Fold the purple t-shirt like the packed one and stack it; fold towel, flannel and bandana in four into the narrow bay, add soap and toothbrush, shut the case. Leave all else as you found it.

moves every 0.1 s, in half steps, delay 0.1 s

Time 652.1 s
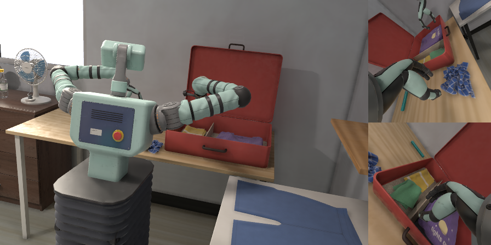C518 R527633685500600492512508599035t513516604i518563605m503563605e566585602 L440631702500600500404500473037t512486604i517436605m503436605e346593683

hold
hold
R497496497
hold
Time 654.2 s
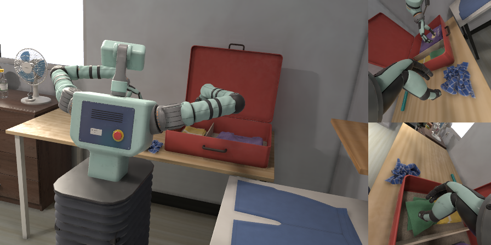C518 R519647696494598482432509573033t513517604i518562605m503562605e563597619 L440631702500600500404500473037t512486604i517436605m503436605e346593683

R489518514499466507500
R486528507496468507500
R486538501495470509500
R488542498495470509500
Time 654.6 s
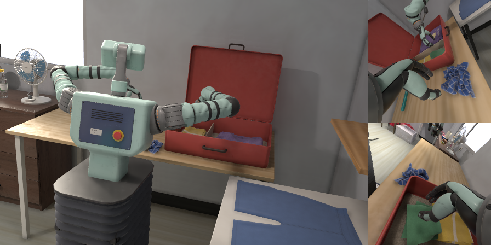C518 R517653699494598479415506553033t513517604i518562605m503562605e560604628 L440631702500600500404500473037t512486604i517436605m503436605e346593683

R488542498495472509500
R488542498495472509500
R487542497495470509500e469546537
R486542499495470509500e464552537
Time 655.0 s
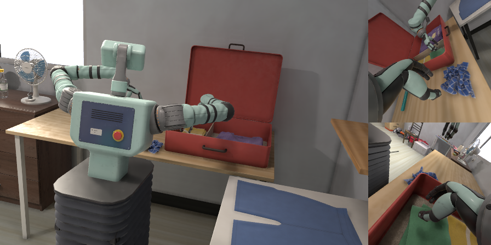C518 R514663699492596473405501532033t513517604i518562605m503561605e555612635 L440631702500600500404500473037t512486604i517436605m503436605e346593683

R488538498496474507500e463550535
R491522498497484503500e474530522
hold
R500496497500500500500
